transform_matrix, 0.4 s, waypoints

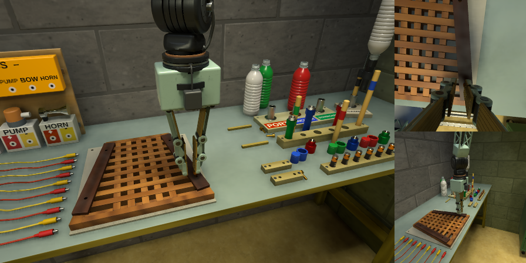R 598 -458 76, 0 0 -100, -4 -100 0, 18. Base. Camera 152 -356 429, 84 -23 -50, -27 -96 -2
matrix: 0.999 -0.037 -0.001 0.598 -0.037 -0.999 0.000 -0.458 -0.001 0.000 -1.000 0.076; gripper: 0.018
base: 0.000 0.000 0.000

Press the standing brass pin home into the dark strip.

matrix: 0.999 -0.037 -0.001 0.598 -0.037 -0.999 0.000 -0.458 -0.001 0.000 -1.000 0.063
base: 0.000 0.000 -0.001
